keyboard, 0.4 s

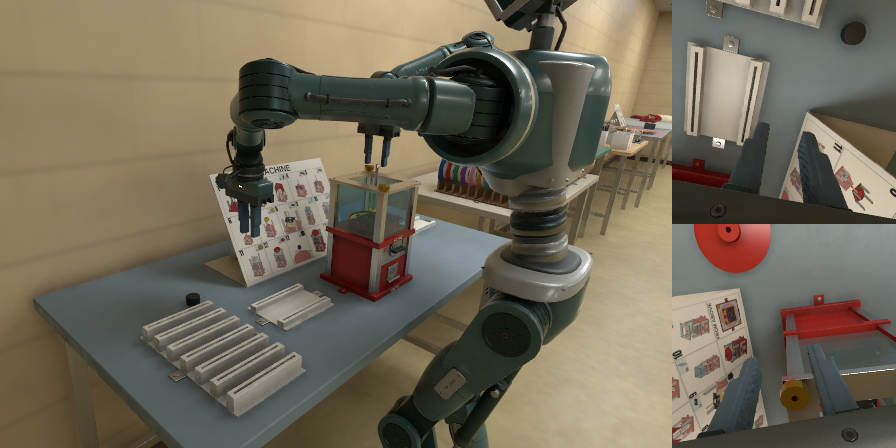R 127 232 1220, 0 100 0, 83 0 -56, 41. L -175 354 936, 1 100 2, -78 0 63, 26. Base. Camera 1255, 2 33 94, 100 -6 0

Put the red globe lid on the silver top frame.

R> d27 f67 w70 e2 z25
